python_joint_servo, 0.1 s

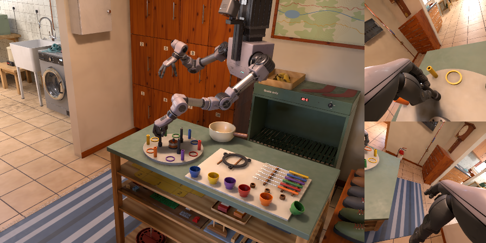R joints 28 51 121 -129 101 -156, 459 -312 292, 0 0 -100, 100 0 0, 96, tips 15 -12 123, 26 105 124, 5 106 125, -16 106 122, -40 102 103. L joints 45 -4 58 8 -66 -13, 718 198 94, 2 -4 -100, -97 26 -3, 8, tips 15 -35 124, 21 -59 125, 5 -58 124, -12 -43 56, -28 -41 51. Torso joints 731. Base. Camera 1317 1761 931, -39 -83 -41, -91 41 3
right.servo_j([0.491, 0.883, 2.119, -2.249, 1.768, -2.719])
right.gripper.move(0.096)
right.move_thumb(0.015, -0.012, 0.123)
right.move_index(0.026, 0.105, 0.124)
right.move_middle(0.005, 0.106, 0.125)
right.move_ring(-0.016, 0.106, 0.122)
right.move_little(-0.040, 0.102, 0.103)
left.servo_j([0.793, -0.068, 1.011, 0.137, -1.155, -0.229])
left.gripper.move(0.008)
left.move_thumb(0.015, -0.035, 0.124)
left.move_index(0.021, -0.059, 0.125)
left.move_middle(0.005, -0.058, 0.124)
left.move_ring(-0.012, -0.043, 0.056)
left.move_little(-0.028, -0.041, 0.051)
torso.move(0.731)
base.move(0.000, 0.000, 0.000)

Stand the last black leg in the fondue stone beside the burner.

left.servo_j([0.791, -0.070, 1.013, 0.129, -1.153, -0.219])
left.gripper.move(0.000)
left.move_thumb(0.015, -0.041, 0.122)
left.move_index(0.021, -0.056, 0.124)
left.move_middle(0.005, -0.056, 0.123)
left.move_little(-0.028, -0.040, 0.051)
